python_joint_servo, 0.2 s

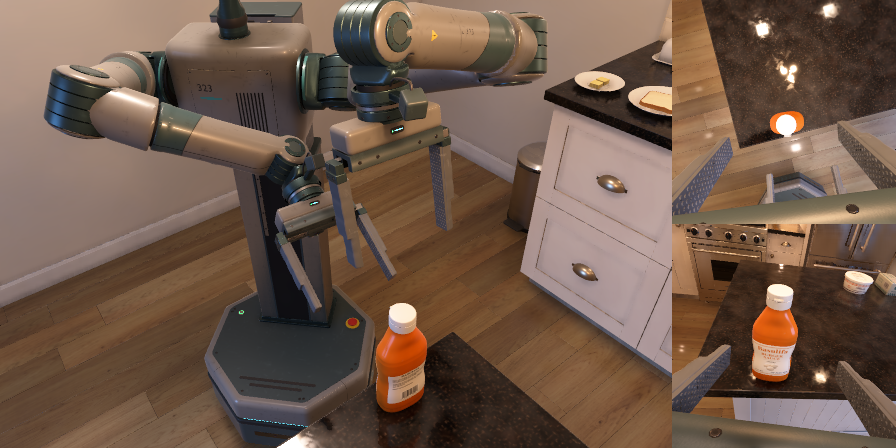R joints 110 -13 -108 105 -145 64 108, 558 327 169, 69 55 -47, 62 -78 0, 128. L joints 126 50 -99 89 99 -106 -105, 628 406 339, 18 15 -97, 62 -78 0, 128. Torso joints 704. Camera 1186 442 803, -77 -17 -62, -17 98 -5
right.servo_j([1.926, -0.231, -1.893, 1.838, -2.536, 1.119, 1.884])
right.gripper.move(0.128)
left.servo_j([2.193, 0.872, -1.734, 1.545, 1.727, -1.843, -1.837])
left.gripper.move(0.128)
torso.move(0.704)

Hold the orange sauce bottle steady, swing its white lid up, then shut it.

finish()
